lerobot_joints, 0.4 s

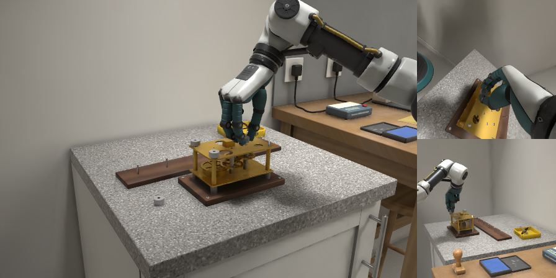R joints 22 38 97 71 -96 -50, 469 -336 996, 0 0 -100, 43 90 0, 13, tips 15 31 124, 24 59 126, 6 59 125, -10 42 58, -22 41 52. Torso joints 440. Base. Camera 200 306 1227, 45 -83 -32, -88 -48 0
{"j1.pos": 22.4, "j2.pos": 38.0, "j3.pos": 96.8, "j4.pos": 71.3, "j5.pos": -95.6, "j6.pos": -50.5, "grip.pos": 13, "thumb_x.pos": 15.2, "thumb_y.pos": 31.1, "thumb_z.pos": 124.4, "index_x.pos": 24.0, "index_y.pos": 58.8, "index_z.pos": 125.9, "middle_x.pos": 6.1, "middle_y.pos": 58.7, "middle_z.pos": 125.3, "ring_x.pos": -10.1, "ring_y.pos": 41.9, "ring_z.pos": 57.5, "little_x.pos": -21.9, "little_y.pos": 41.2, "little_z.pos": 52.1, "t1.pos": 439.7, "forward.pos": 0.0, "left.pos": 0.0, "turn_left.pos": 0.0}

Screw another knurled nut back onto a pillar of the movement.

{"j1.pos": 27.7, "j2.pos": 42.0, "j3.pos": 84.7, "j4.pos": 79.1, "j5.pos": -106.3, "j6.pos": -72.5, "grip.pos": 0, "thumb_x.pos": 16.1, "thumb_y.pos": 39.0, "thumb_z.pos": 122.3, "index_x.pos": 23.2, "index_y.pos": 54.7, "index_z.pos": 124.6, "middle_x.pos": 5.9, "middle_y.pos": 54.9, "middle_z.pos": 123.6, "ring_x.pos": -10.6, "ring_y.pos": 41.4, "ring_z.pos": 58.2, "little_x.pos": -21.4, "little_y.pos": 40.9, "little_z.pos": 52.4, "t1.pos": 439.7, "forward.pos": 0.0, "left.pos": 0.0, "turn_left.pos": 0.0}
